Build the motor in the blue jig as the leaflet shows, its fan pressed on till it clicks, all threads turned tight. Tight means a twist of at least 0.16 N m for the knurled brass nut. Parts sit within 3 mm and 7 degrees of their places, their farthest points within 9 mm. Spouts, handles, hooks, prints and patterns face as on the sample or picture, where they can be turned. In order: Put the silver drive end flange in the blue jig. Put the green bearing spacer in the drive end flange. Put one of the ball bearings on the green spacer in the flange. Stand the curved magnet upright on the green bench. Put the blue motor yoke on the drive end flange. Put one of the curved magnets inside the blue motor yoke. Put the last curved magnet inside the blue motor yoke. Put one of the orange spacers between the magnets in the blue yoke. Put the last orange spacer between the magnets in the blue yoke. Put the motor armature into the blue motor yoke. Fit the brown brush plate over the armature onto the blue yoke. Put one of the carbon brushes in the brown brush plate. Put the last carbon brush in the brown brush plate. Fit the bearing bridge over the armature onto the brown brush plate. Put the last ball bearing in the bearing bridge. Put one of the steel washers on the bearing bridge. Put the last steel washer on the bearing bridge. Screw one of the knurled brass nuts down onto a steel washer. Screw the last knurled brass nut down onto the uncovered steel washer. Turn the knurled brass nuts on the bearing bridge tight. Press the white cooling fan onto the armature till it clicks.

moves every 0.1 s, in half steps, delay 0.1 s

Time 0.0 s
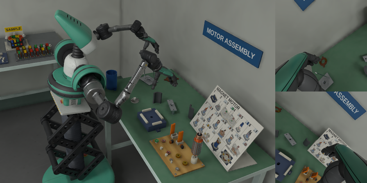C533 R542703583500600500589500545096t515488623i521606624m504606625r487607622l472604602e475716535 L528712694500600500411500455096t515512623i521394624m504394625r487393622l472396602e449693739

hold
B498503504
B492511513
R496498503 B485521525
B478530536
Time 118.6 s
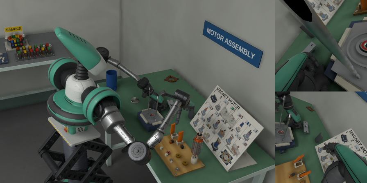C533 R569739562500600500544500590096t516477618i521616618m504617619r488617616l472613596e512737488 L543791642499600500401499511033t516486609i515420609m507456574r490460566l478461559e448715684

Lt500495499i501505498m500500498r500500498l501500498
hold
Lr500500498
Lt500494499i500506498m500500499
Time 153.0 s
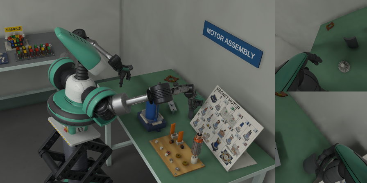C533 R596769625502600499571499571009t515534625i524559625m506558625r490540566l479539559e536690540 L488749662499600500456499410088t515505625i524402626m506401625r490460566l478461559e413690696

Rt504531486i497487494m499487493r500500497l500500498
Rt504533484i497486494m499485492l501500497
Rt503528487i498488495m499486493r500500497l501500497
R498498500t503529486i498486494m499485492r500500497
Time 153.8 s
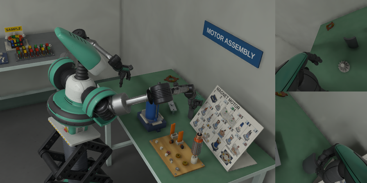C533 R596769624502600499571499571005t515538623i524557625m507558625r490540560l479539554e536690540 L488749662499600500456499410088t515505625i524402626m506401625r490460566l478461559e413690696

Rt504532483i497485493l500501498
Rt505533483i498484493m500482491
Rt504533482i497482492r500501499l500501499
R498500502t500529485i497483493m502486493l500501499
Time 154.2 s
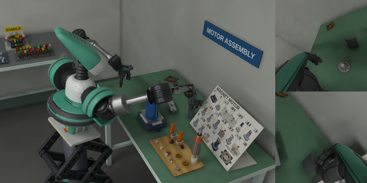C533 R597769624502600499571499571002t519540623i525558625m507555624r490541557l478541552e536690540 L488749662499600500456499410088t515505625i524402626m506401625r490460566l478461559e413690696

Rt498532482i495482491m496486492
Rt499535480i495479490r499501499
Ri496478489
R500500498t499532481i497476488m499491494r500501499
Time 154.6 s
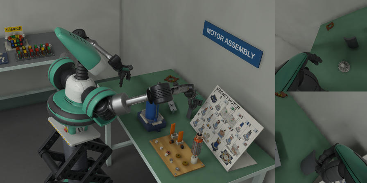C533 R596769625502600499571499571000t520542622i524559625m506550622r490542556l478542551e536690540 L488749662499600500456499410088t515505625i524402626m506401625r490460566l478461559e413690696

R500490500t499534480i493474488m499493497r500501499
R500474500t501530483i492476489m499498501
R500448500t500523489i492479492m500502503r500501499
R496426499502498500500t501523488i493476489m500494497
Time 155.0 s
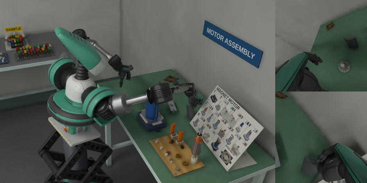C533 R596766624502600499571500571000t515547621i525561626m505546620r490543556l478542551e536689539 L488749663499600500456499410088t515505625i524402626m506401625r490460566l478461559e413690696

R485416497502488500500t502526485i495469485m500492495
R472420493500478500500
R464438491500468500500t504528484i493470485m501492495
R461458489500462500500
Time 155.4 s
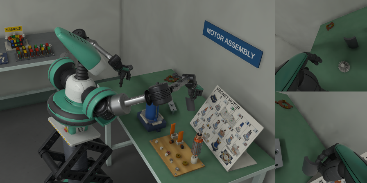C533 R593749624502600499563499578000t515547621i526560626m505544620r490543555l478542551e534686533 L488749662499600500456499410088t515505625i524402626m506401625r490460566l478461559e413690696

R459468488498460500500m500491495
R457468488500462500500
R455468488500462502500
R457468486500460502500t504529483i491469484m499490494
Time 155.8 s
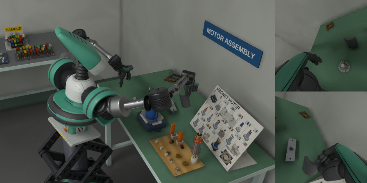C533 R584743621503600500538499593000t515546621i526560626m505544620r490543555l478542551e533688525 L488749662499600500456499410088t515505625i524402626m506401625r490460566l478461559e413690696

R457470486500460502500
R457470488500462500500
R457470488500462500500
R457468488498462500500
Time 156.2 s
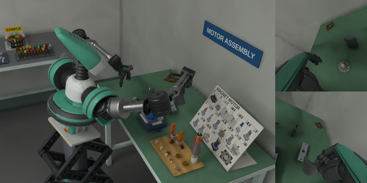C533 R574737618503600500509500600000t516546622i527559626m505543620r490543555l478542551e533691520 L488749662499600500456499410088t515505625i524402626m506401625r490460566l478461559e413690696

R459470488498462502500t503530483i490468484m499490493
R459470488500460502500
R457470486500460500500
R457470486498462500500
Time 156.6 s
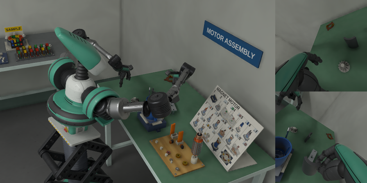C533 R565731616502600500480500598000t515546622i526559627m505543620r490543555l478542551e532692519 L488749662499600500456499410088t515505625i524402626m506401625r490460566l478461559e413690696

R457470488498462502500
R457470488498462502500i491468482
R459470488500462500500
R459468488500460500500
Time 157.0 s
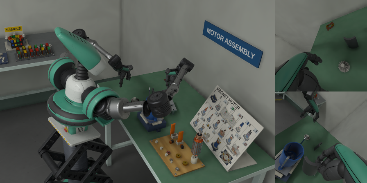C533 R556724613502600500453501588000t515546622i526559627m505543620r490543555l478542551e532691519 L488749662499600500456499410088t515505625i524402626m506401625r490460566l478461559e413690696

R457470488498460500500
R457470488498462500500
R457470488498462502500t505530483i491467481
R459476488500462502500
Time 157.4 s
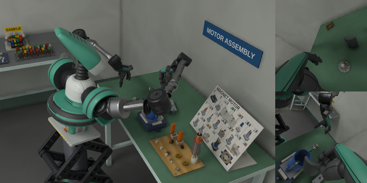C533 R547718611502600500430501571000t515546622i525559627m505543620r490543555l478542551e532689521 L488749662499600500456499410088t515505625i524402626m506401625r490460566l478461559e413690696

R465498488500468500500
R474520491498478500500
R485532497498488500500
R496530499
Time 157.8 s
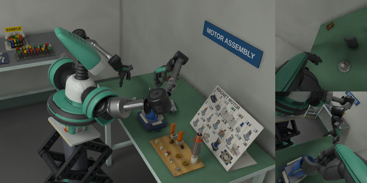C533 R540720609502600500416501555000t515545622i526558627m505542620r490543555l478542551e533689522 L488749662499600500456499410088t515505625i524402626m506401625r490460566l478461559e413690696

R500516500
R500504500t505530484i490466481
hold
hold
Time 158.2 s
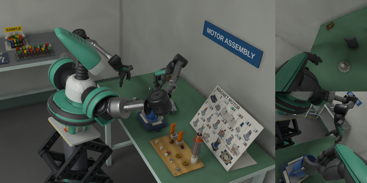C533 R540723609502600500416501554000t515545622i526559627m505542620r490543555l478542551e533690522 L488749662499600500456499410088t515505625i524402626m506401625r490460566l478461559e413690696

R498494498
R500492498
R500490500500502502500t505529483i490465479
R500490500498504502500
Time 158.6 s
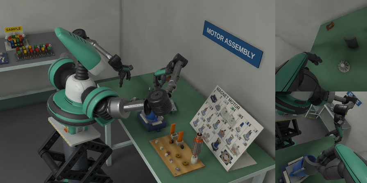C533 R540722609502600500416501554000t515546623i526559627m505542620r490543555l478542551e533690522 L488749662499600500456499410088t515505625i524402626m506401625r490460566l478461559e413690696

R500492502497508505500
R500494502495514507500
R502498502494518509500
R502498500494518509500
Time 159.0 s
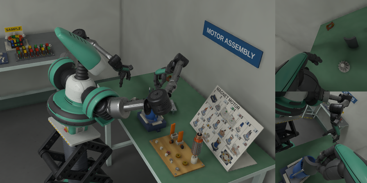C533 R540721609497600498421499561000t515545623i526559627m505542620r490543555l478542551e533690522 L488749662499600500456499410088t515505625i524402626m506401625r490460566l478461559e413690696

R502500500494518509500
R502500502494520509500t506529484
R502500502492520510500
R502500502492520510500
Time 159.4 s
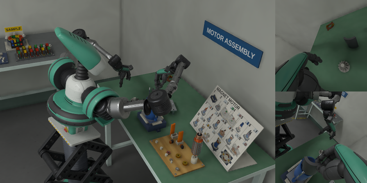C533 R541722609489599494430497572000t515545623i526559627m505542620r490543555l478542551e533690521 L488749662499600500456499410088t515505625i524402626m506401625r490460566l478461559e413690696

R502500502494520509500
R502500502494520509500
R502500500494518511500
R504500499494518511500
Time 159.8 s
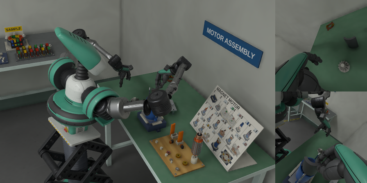C533 R541722609481598491442496581000t515545623i526559627m505542620r490543555l478542551e533690521 L488749662499600500456499410088t515505625i524402626m506401625r490460566l478461559e413690696

R504500501494520509500
R502500502494520509500
R502500500494518509500
R502500500493514507500
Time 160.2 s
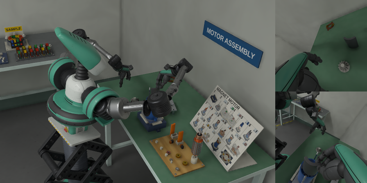C533 R541723609472596490454496589000t515545623i526559627m505542620r490543555l478542551e532691520 L488749662499600500456499410088t515505625i524402626m506401625r490460566l478461559e413690696

R500498500495510505500
R500498500499506504500
R500498500500504502500
hold
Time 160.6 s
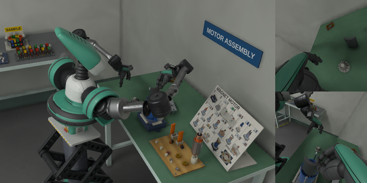C533 R542723609468594490461497592000t515545623i526559627m505542620r490543555l478542551e532691519 L488749662499600500456499410088t515505625i524402626m506401625r490460566l478461559e413690696

hold
hold
hold
R498502500498500502500
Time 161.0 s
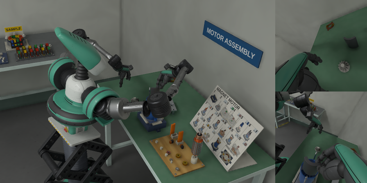C533 R542723609468594490461497592000t515545623i526559627m505542620r490543555l478542551e532691519 L488749662499600500456499410088t515505625i524402626m506401625r490460566l478461559e413690696

R500508500496498503500
R500512500496498503500
R500516500496498503500
R500518500
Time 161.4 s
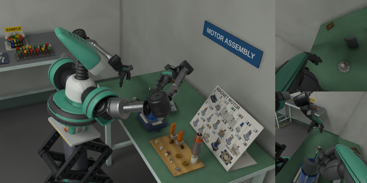C533 R542725609467593488460498592000t515545623i526559627m505542620r490543555l478542551e533691520 L488749662499600500456499410088t515505625i524402626m506401625r490460566l478461559e413690696

R500520500
R498520500
R498520500
R500518500
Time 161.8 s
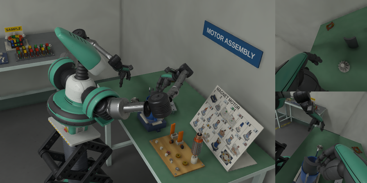C533 R542730610466593487460498592000t515545623i526559627m505542620r490543555l478542551e533692520 L488749662499600500456499410088t515505625i524402626m506401625r490460566l478461559e413690696

R500516498
R498510498
hold
hold
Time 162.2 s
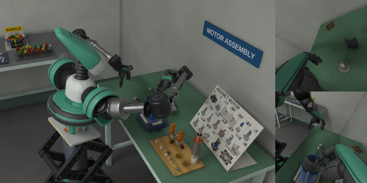C533 R542733609466593487460499592000t515545623i526559627m505542620r490543555l478542551e533693519 L488749662499600500456499410088t515505625i524402626m506401625r490460566l478461559e413690696

hold
R500508500
R498520500
R498536498
R498546498
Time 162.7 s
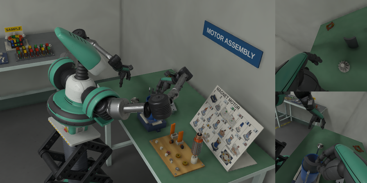C533 R542736609466593487460499592000t515545623i526559627m505542620r490543555l478542551e534694519 L488749662499600500456499410088t515505625i524402626m506401625r490460566l478461559e413690696

R498542498
R498530500
R498518500
R498510500
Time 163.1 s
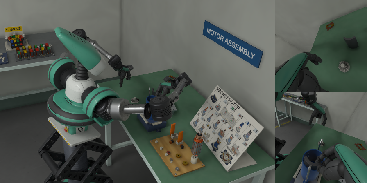C533 R542743609466593487460499592000t515545623i526559627m505542620r490543555l478542551e534696519 L488749662499600500456499410088t515505625i524402626m506401625r490460566l478461559e413690696

R498504500
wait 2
R498502500t504515493i494481492m500496497
Rt499500500i500499500m500499500
Rt500499500i500501500m500501500
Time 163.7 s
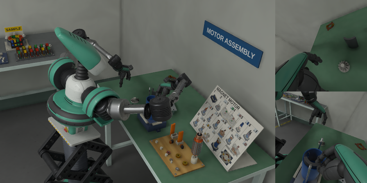C533 R542744609466593487460499592000t515545623i526559627m505542620r490543555l478542551e534697519 L488749662499600500456499410088t515505625i524402626m506401625r490460566l478461559e413690696

Rt500498500i500501499m500502500
R498502500t500498500i499501499m500503500
Rt499497500i499501499m500503500
Rt499490501i499504499m500514503r500498504l500499503
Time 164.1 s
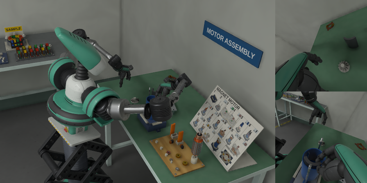C533 R542744609466593487460499592000t516544622i526563627m505544620r490543555l478542551e534697519 L488749662499600500456499410088t515505625i524402626m506401625r490460566l478461559e413690696

Rt499489502i498503499m501516505r500499503
Rt499490502i498501499m501514505r500498507l501498506
Rt500495501i499498499m501513505r500499504
Ri499497500m501514506l500500503
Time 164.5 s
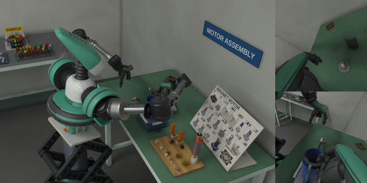C533 R542744609466593487460499592010t515534624i524566626m505552621r490541560l478540555e534697519 L488749662499600500456499410088t515505625i524402626m506401625r490460566l478461559e413690696

Rt500498500m502516506r500500502l500500502
Ri499496500m502517506r500499503
Rm502518506r500500502
Ri499495499m502518507r500500502l501500501
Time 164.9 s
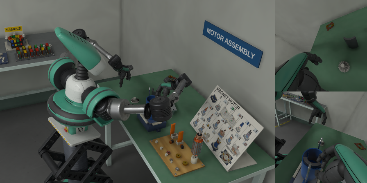C533 R542744609466593487460498592015t515531624i524566626m506556622r490540564l478539558e534697519 L488749662499600500456499410088t515505625i524402626m506401625r490460566l478461559e414690696

Ri499494498m502518507
R496502501t500498500i499496498m501521507
R496492501m501522507
R494482501500498500500m501523507
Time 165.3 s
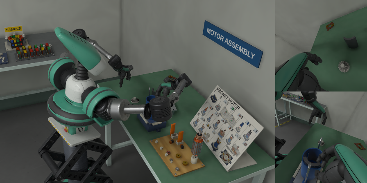C533 R542744609467593487460498592016t515531624i524565626m506558622r490540566l479539559e534697519 L488749662499600500456499410088t515505625i524402626m506401625r490460566l478461559e414690696

R494484499503490493500m501519505
R497486494509480486500i500501500m500493498
R497492493513474483500i501502501m499485497
R496496491513472481500i501502501m499486497
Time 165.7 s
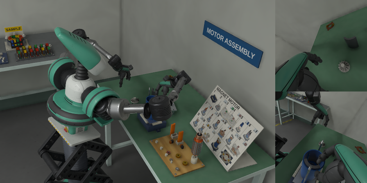C533 R541741609472595488453498588026t515529624i523562624m507578629r490540566l479539559e534696518 L488749663499600500456499410088t515505625i524402626m506401625r490460566l478461559e413690696

R497498493513472481500e501508496
R495498493513472481500m500498499
R494500491513472481500
R496498491511474482500
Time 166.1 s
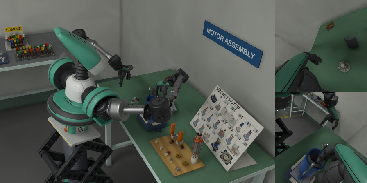C533 R541741607488599493436498576020t515529624i524564625m506565626r490540566l479539559e534697517 L488749662499600500456499410088t515505625i524402626m506401625r490460566l478461559e413689696

R497498493509478486500
R497500496506486491500
R498500498503492495500
hold
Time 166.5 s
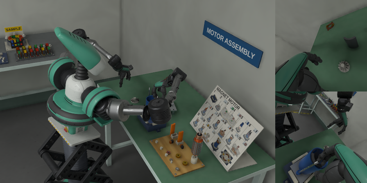C533 R541741606500600498424501565020t515529624i524564625m506565626r490540566l479539559e533697515 L488749662499600500456499410088t515505625i524402626m506401625r490460566l478461559e413689696

hold
R500500500
R500504500
R502510500
R502516498
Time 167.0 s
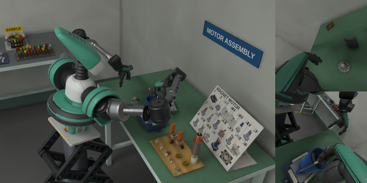C533 R541741606500600499423501564020t515529624i524564625m506565626r490540566l479539559e533697515 L488749662499600500456499410088t515505625i524402626m506401625r490460566l478461559e414689696

R502518498502502500500
R502520500
R502520500
R502516500i500501500
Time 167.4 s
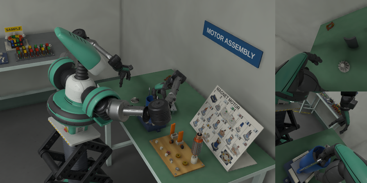C533 R541745606500600500424501565020t515529624i524564625m506564625r490540566l479539559e533698515 L488749662499600500456499410088t515505625i524402626m506401625r490460566l478461559e413689696

R502516500
hold
hold
R504514497498500498500i500503501
